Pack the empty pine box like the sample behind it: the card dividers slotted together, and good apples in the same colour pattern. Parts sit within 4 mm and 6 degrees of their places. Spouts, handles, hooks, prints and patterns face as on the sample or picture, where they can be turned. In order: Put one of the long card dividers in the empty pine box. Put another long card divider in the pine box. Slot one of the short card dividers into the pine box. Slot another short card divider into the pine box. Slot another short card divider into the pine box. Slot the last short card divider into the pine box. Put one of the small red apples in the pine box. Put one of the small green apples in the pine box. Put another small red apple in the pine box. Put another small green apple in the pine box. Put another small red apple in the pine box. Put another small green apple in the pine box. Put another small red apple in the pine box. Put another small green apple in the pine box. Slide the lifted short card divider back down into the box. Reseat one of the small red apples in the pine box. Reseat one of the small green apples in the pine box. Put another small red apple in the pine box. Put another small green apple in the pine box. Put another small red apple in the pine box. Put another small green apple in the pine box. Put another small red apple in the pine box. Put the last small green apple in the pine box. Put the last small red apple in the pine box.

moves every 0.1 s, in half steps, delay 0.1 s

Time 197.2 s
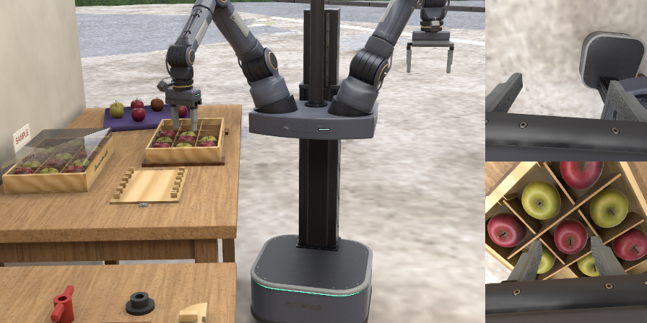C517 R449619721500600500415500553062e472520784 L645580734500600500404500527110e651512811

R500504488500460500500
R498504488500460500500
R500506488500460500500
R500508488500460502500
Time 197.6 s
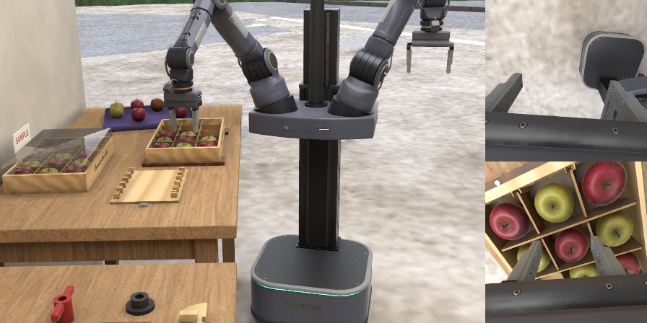C517 R450620718501600500404501526062e470522782 L645580734500600500404500527110e651512811

R500510490500464502500
R501518494498478500500
R501524496498490500500
R500518500500498500500
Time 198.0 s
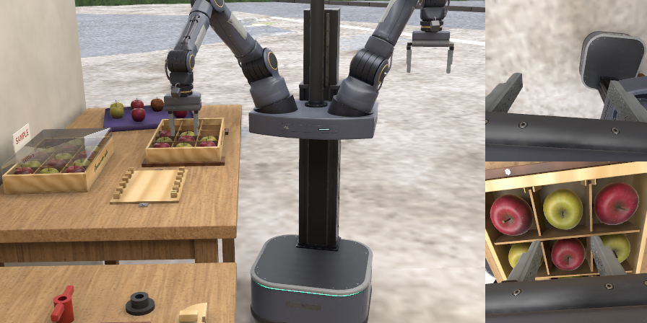C517 R450622715500600500400500502062e468524780 L645580734500600500404500527110e651512811

hold
hold
hold
R500502500
R500506500
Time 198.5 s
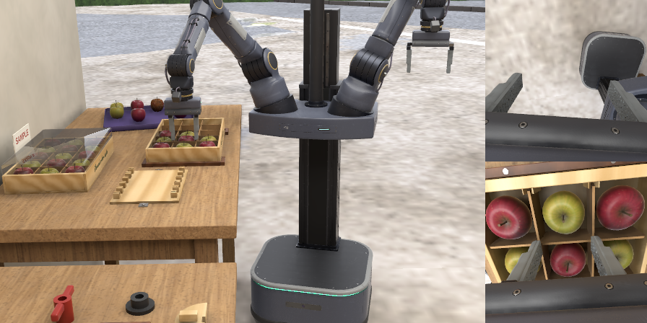C517 R449625715500600500400500501062e468525779 L645580734500600500404500527110e651512811

R500510500
R502510502
R502512502
R500510502
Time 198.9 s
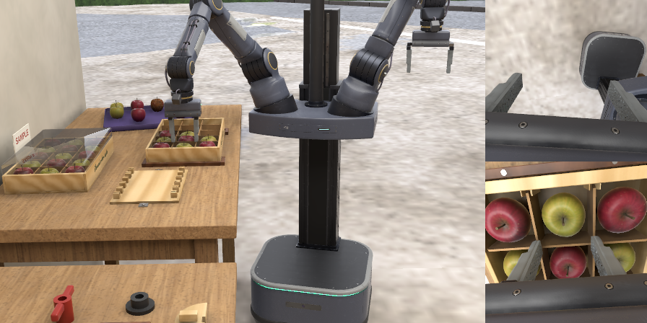C517 R449626715500600500400500502062e468526779 L645580734500600500404500527110e651512811

R500508502
hold
hold
R499488506
R500472510500502500500
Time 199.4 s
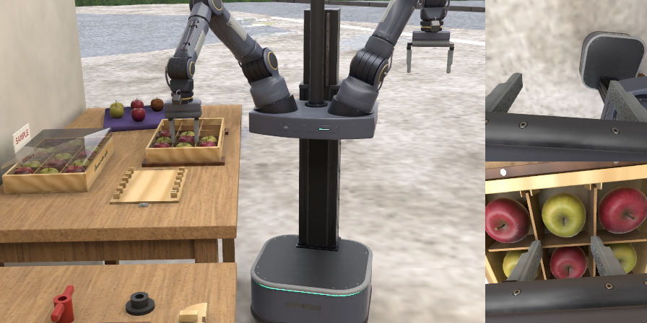C517 R450627715500600500400500502062e468526778 L645580734500600500404500527110e651512811

R500462522498512500500
R503466533500522500504
R502474539500532500500
R502482537500536500500
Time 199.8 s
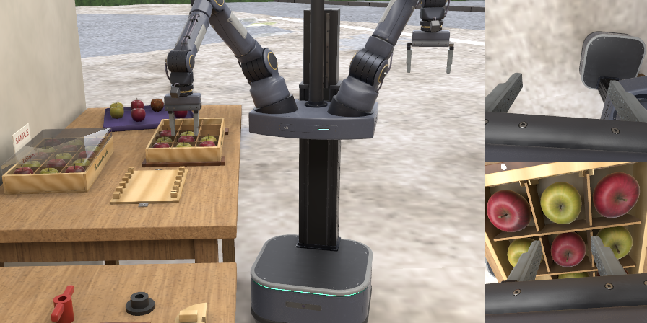C517 R450621719500600500400500509062e469522783 L645580734500600500404500527110e651513811

R500488538500538500500
R499490540500536500500
R501492543500536500500
R501494541500536500500
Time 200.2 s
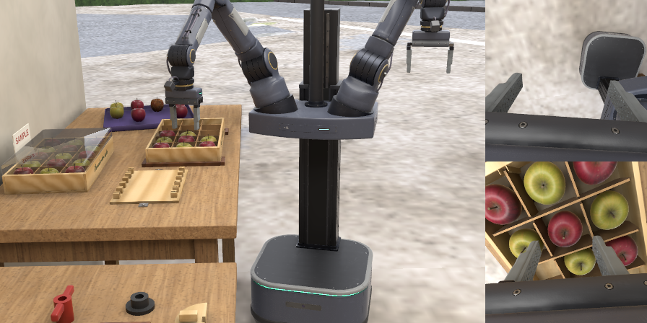C517 R450619726500600500406500535066e471517789 L645580734500600500404500527110e651512811

R501496541500538500500
R501496541500538500500
R501498543500538500500
R501504541500534500500
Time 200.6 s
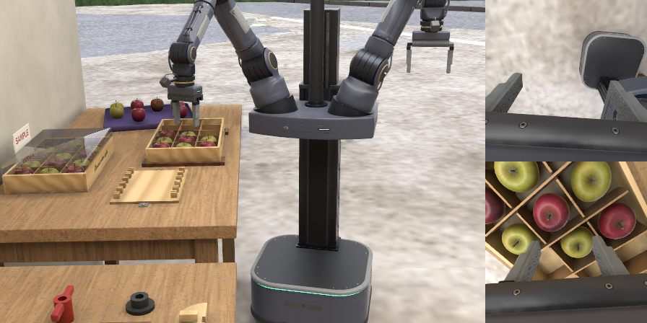C517 R450618734500600500419500558066e473514794 L645580734500600500404500527110e651512811

R500512536500524500500
R499516528500512500500
R501512518
hold
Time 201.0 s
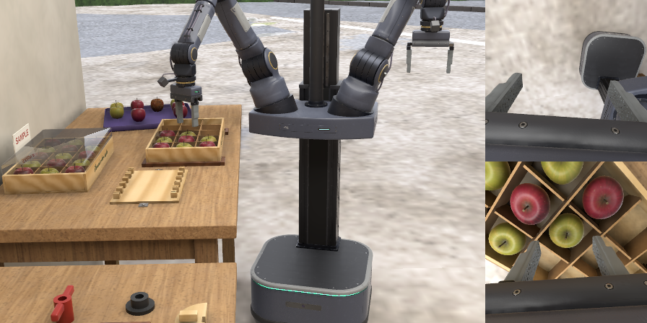C517 R450620741500600500430500572066e474512798 L645580734500600500404500527110e651512811

R500500502
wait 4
R500500500
hold
hold
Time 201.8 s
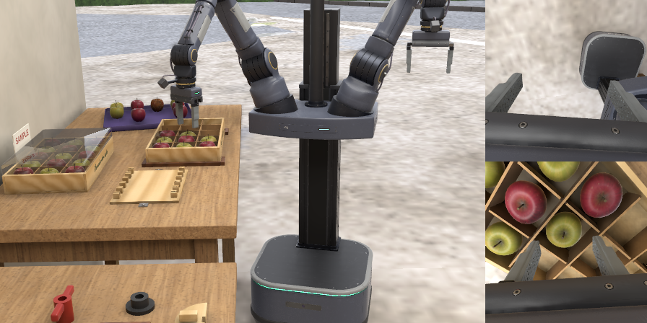C517 R450621742500600500430500572066e474512797 L645580734500600500404500527110e651512811

R500498502
hold
R500502502500500500490
R499510504
R501518504
R502520502
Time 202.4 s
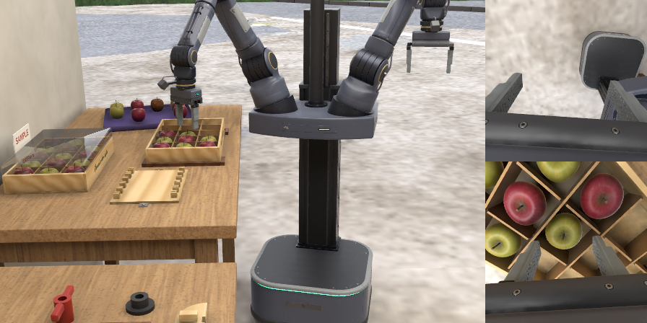C517 R450622742500600500430500572066e474513797 L645580734500600500404500527110e651512811

R500514502
R500506502
hold
hold
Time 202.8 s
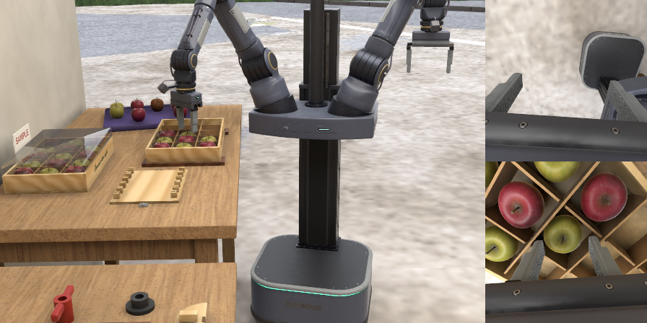C517 R450625742500600500430500572056e473514795 L645580734500600500404500527110e651512811

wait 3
R502502502
R502506502
R500510502
R500512502
R500512502
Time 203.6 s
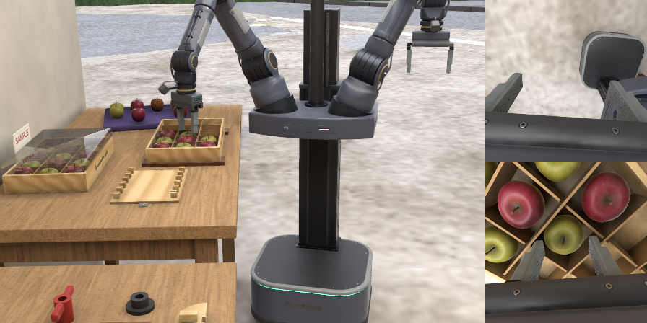C517 R450626742500600500430500572056e473514795 L645580734500600500404500527110e651512811

R502510502
R500510502e490506498
R500512502
R500512502
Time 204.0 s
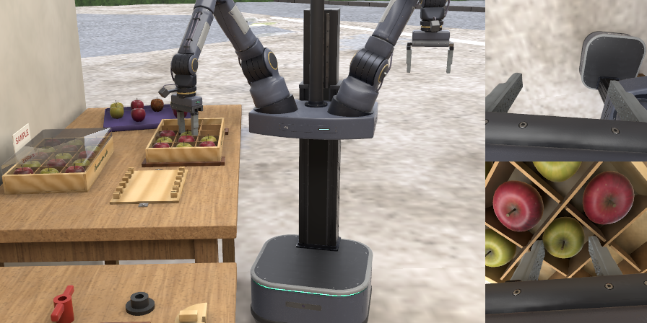C517 R450629742500600500430500572056e472515793 L645580734500600500404500527110e651512811

R502510502
R500510502
R500512502
R500512502
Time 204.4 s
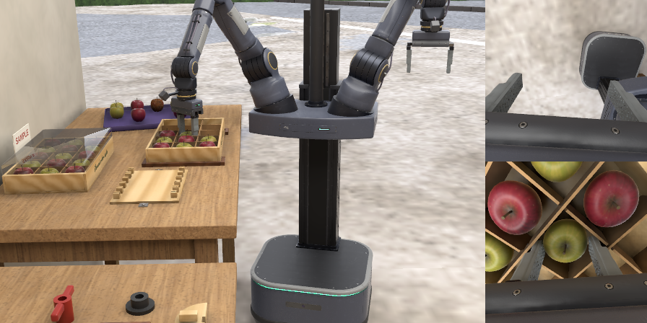C517 R450631742500600500430500572056e471516792 L645580734500600500404500527110e651512811

R500510502
hold
hold
R502498502500500500492
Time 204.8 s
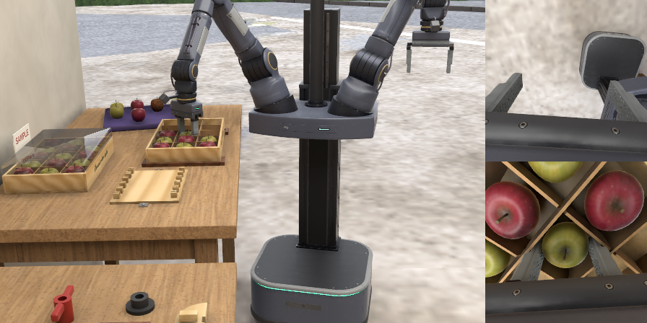C517 R450633742500600500430500572056e470517791 L645580734500600500404500527110e651512811

hold
hold
hold
hold
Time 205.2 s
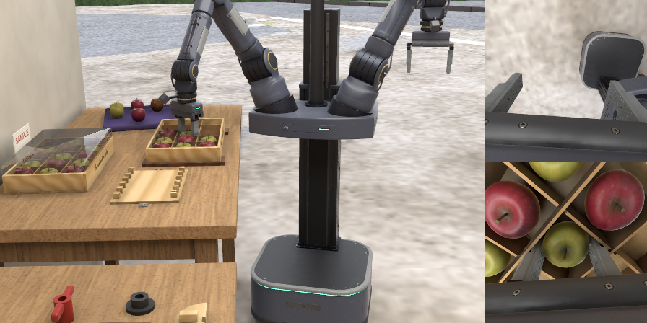C517 R450633742500600500430500572054e470517791 L645580734500600500404500527110e651512811

hold
R500478500500500500493
R500454500
R500430502500500500504
R495418505
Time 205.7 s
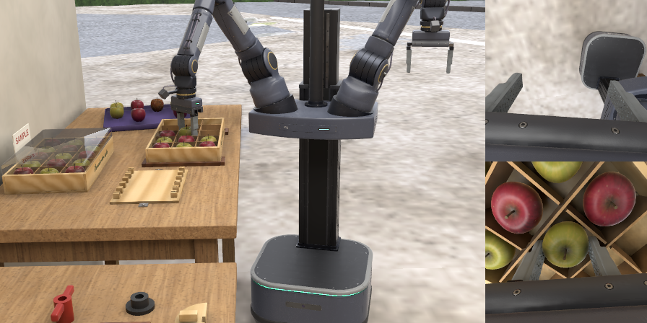C517 R450628742500600500430500572054e471515793 L645580734500600500404500527110e651512811

R472426510
R443448517
R415472527
R399488532
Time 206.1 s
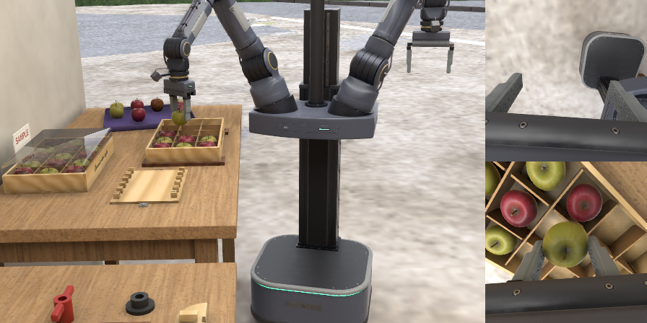C517 R442614744500600500430500572054e474512801 L645580734500600500404500527110e651512811

R397502534
R395508534
R398512532
R404516531
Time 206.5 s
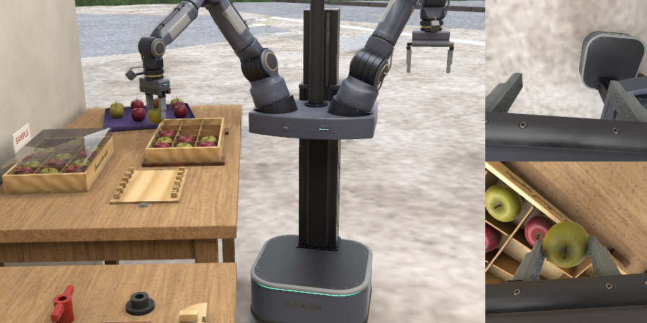C517 R424615750500600500430500572054e468515800 L645580734500600500404500527110e651512811

R417528527
R429540523
R457552515
R480558509
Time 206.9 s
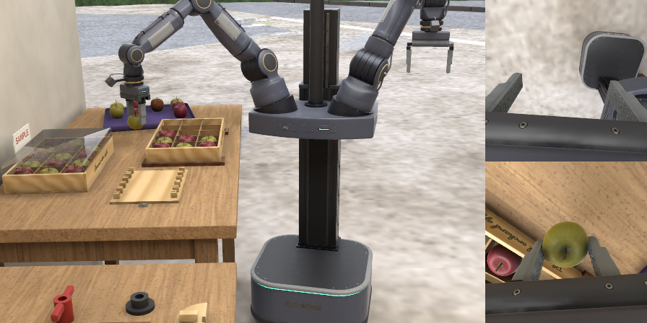C517 R404622756501600500430500572054e459523797 L645580734500600500404500527110e651512811

R495552503
R500540500
R502522500
hold
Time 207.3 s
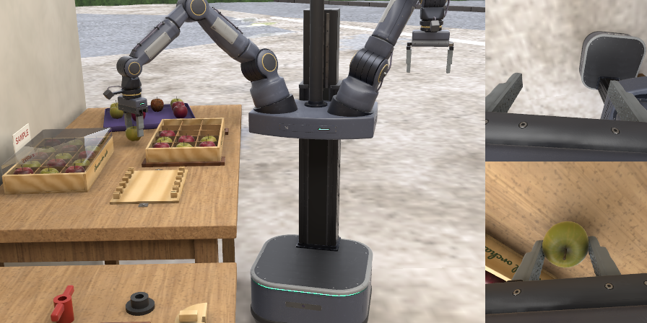C517 R403632756500600500430500572054e455528794 L645580734500600500404500527110e651512811

hold
hold
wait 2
R502496502
hold
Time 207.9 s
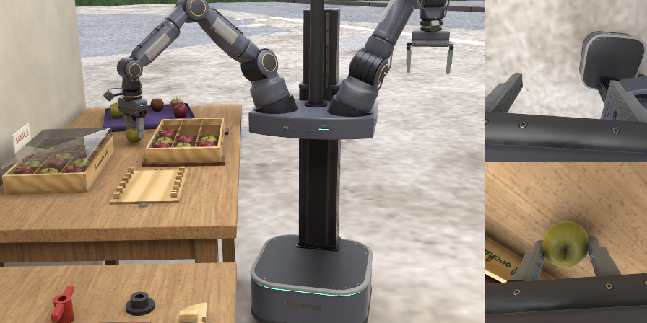C517 R403633756500600500430500572054e455529794 L645580734500600500404500527110e651512811

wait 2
R502500500
R502502500
R502506502
R502508502
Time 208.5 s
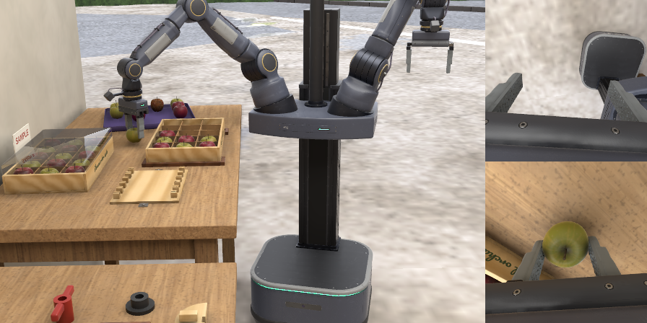C517 R403633756500600500430500572054e455529794 L645580734500600500404500527110e651512811

R502508502
R502508500
R500508502
R500508502
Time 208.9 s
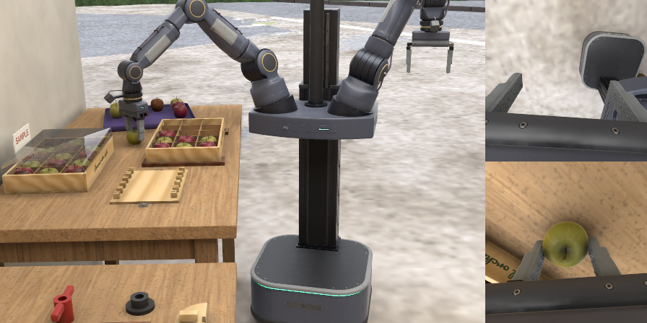C517 R403635756500600500430500572054e454530793 L645580734500600500404500527110e651512811

R502498502
hold
hold
hold
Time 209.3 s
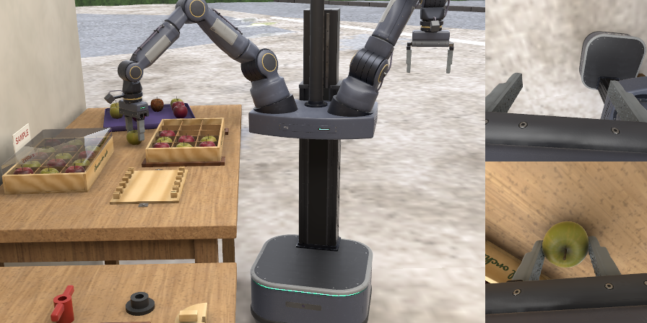C517 R403635756500600500430500572054e454530793 L645580734500600500404500527110e651512811

hold
hold
R500498502500500500514
hold
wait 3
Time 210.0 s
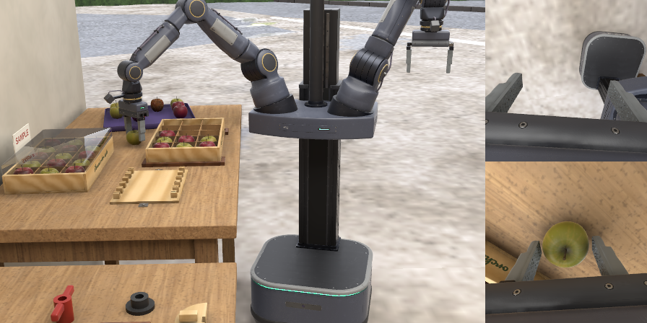C517 R403635756500600500430500572068e454530793 L645580734500600500404500527110e651512811

hold
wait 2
R500498500498514500500
R498498498498530500500
R496498497500538500500
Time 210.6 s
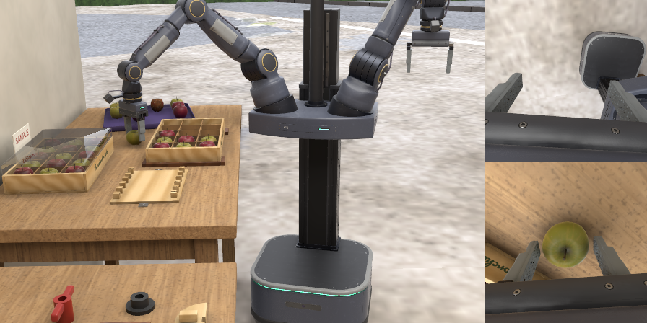C517 R403635756500600500435500576068e454530793 L645580734500600500404500527110e651512811

R496498499500538500500
R500498500500538500500
R502498500500538500500
R502498500500536500500
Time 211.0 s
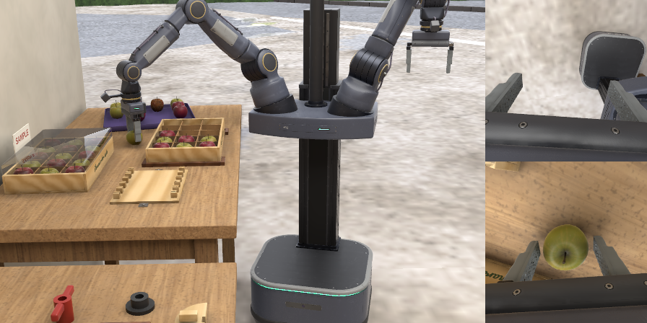C517 R402635755500600500455500589068e455530791 L645580734500600500404500527110e651512811

R500500502500536500500
R500498502500536500500
R502498502500536500500
R502498502500522500500
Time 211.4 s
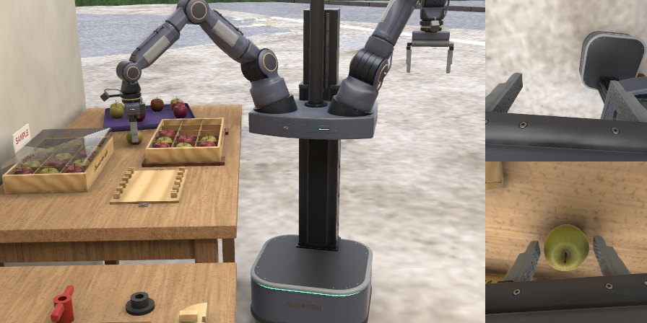C517 R402635755500600500483500598068e456530789 L645580734500600500404500527110e651512811

R502500502500508500500
hold
R500498502500500502480
hold
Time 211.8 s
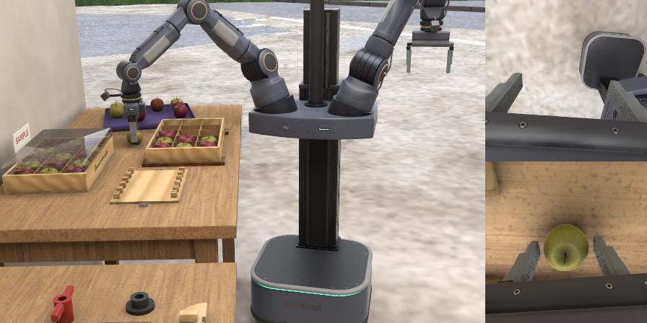C517 R402635755500600500490500599068e456530789 L645580734500600500404500527110e651512811

hold
R502498500
hold
hold
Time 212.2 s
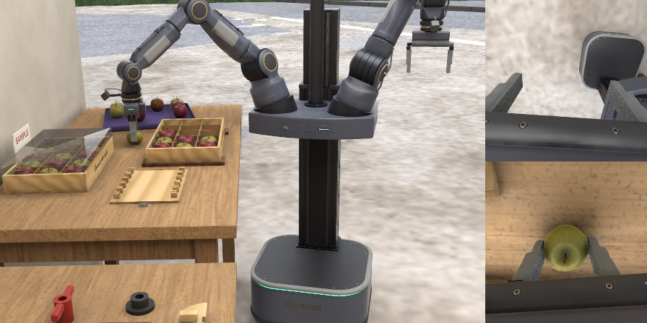C517 R402635755500600500490500599053e456530789 L645580734500600500404500527110e651512811

R502498502500500500494
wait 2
R502476502
R504454501
R519434497498496500500
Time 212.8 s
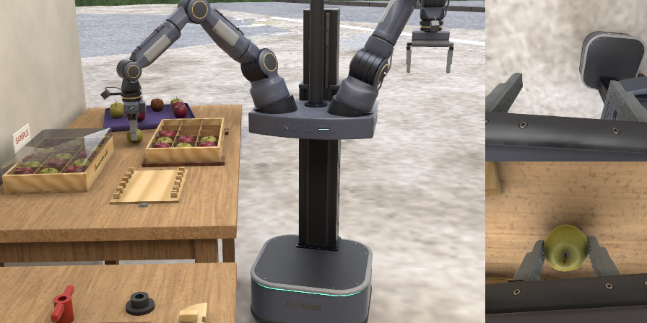C517 R402632755500600500490500599053e457529789 L645580734500600500404500527110e651512811

R538430492500490500500
R557438485500478500500
R572454481500470498500
R582466479500462498500
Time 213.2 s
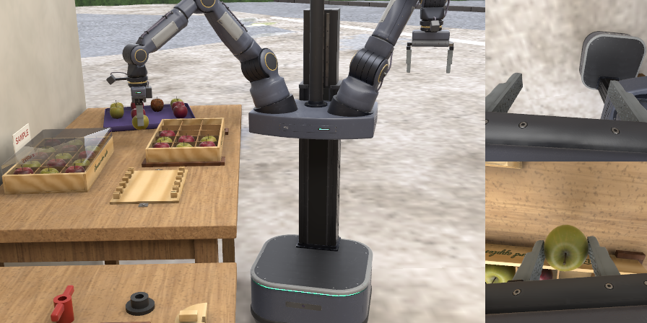C517 R411620753500600500479500598053e463521793 L645580734500600500404500527110e651512811

R584474479500462500500
R584478479500462500500
R585480477500462500500
R585482477500462500500
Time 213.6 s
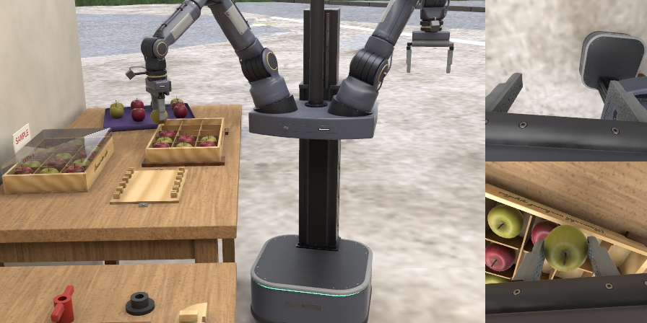C517 R428615748500600500454500589053e470514798 L645580734500600500404500527110e651512811

R585486477500462500500
R582496479500468500500
R574512482500474498500
R553534486
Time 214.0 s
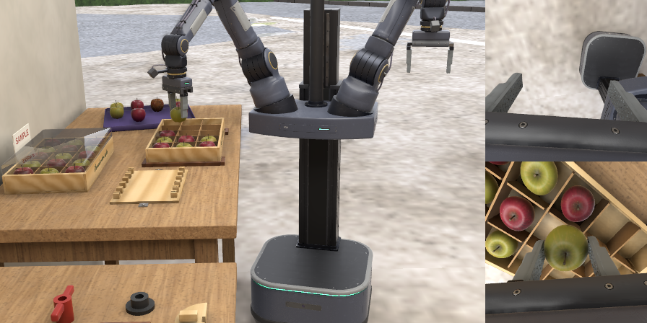C517 R445613744499600500434500575053e475511801 L645580734500600500404500527110e651512811

R527552494500494500500
R508554499
R502542502
R500522502
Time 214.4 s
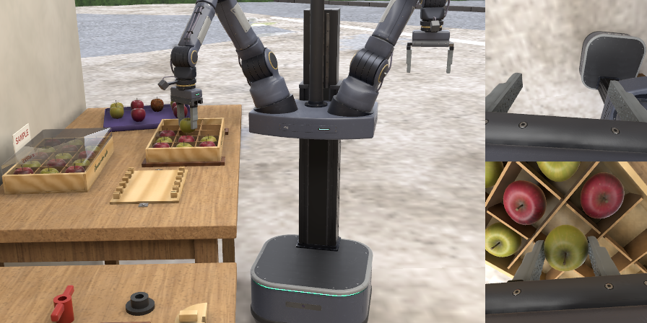C517 R450623742500600500430500572053e475512796 L645580734500600500404500527110e651512811

hold
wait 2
R500500502
R500504502
R500510502
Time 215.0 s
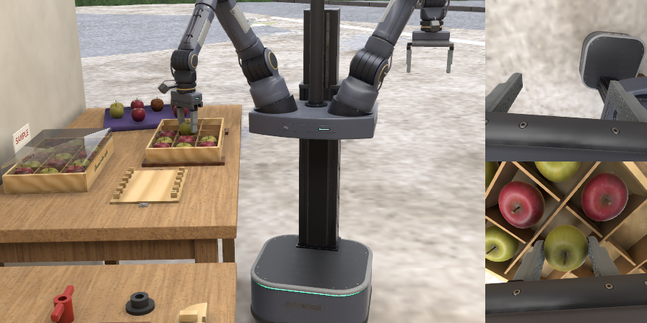C517 R450625742500600500430500572053e474513795 L645580734500600500404500527110e651512811

R502510502
R502510502
R500510502
R500512502
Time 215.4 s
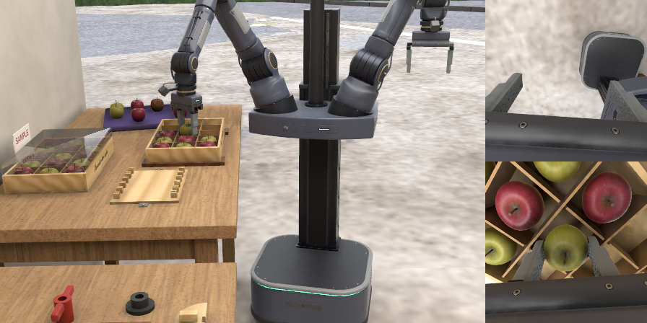C517 R450627742500600500430500572053e474514793 L645580734500600500404500527110e651512811

R500510502
R500510502
R500510502
R500510502
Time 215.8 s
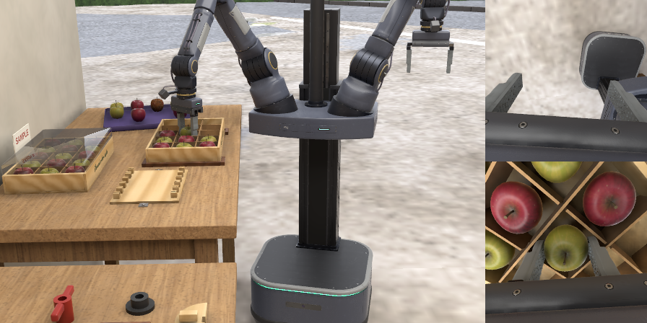C517 R450629742500600500430500572053e473515792 L645580734500600500404500527110e651512811

R502510502
R502510502
R502510502500500498510
R500506502500500498503
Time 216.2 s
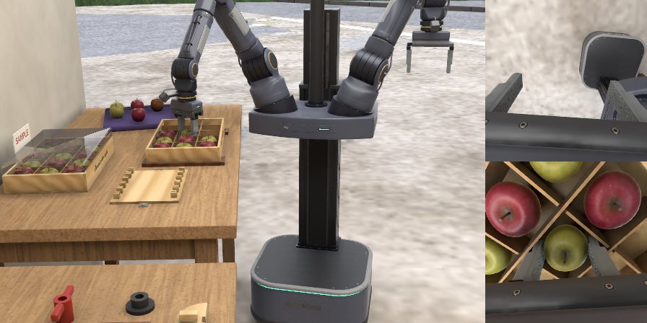C517 R450632742500600500430500572053e472516790 L645580734500600500404500527110e651512811

hold
hold
hold
hold
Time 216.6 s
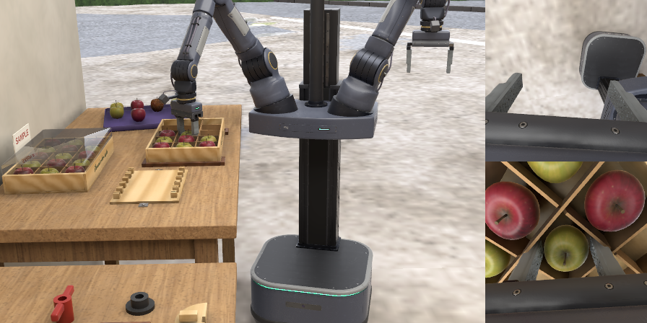C517 R450633742501600500430500572056e472517790 L645580734500600500404500527110e651512811

hold
hold
hold
hold
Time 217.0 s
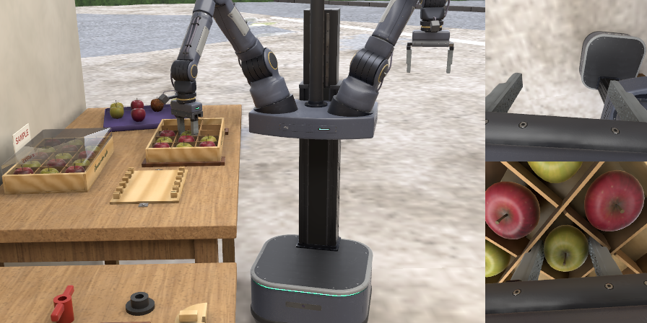C517 R450633742501600500430500572056e472517790 L645580734500600500404500527110e651512811

R500476502
R500452502
R500430502
R501426506
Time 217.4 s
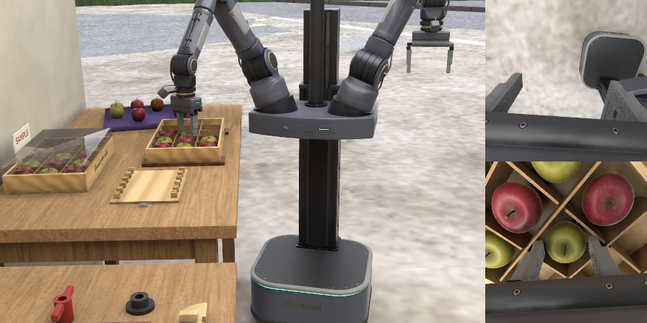C517 R450629742501600500430500572056e473515793 L645580734500600500404500527110e651512811

R498436524
R494454550500500500512
R486472583500504500500
R483484605500506500500
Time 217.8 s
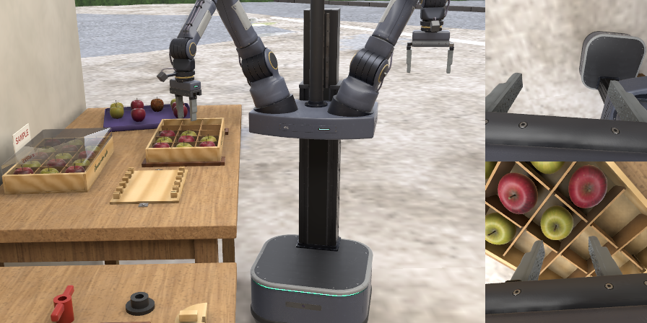C517 R449616749501600500430500572056e476510803 L645580734500600500404500527110e651512811

R483492619500506500500
R483498619500506500500
R483500617500506500500
R481500614500506500500
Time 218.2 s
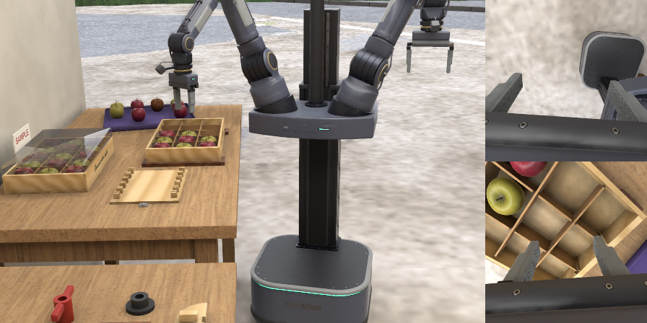C517 R446614769500600499433501575068e480506819 L645580734500600500404500527110e651512811

R483500615500506500500
R483500617502508500500
R481500616502508500500
R481498614502506500500
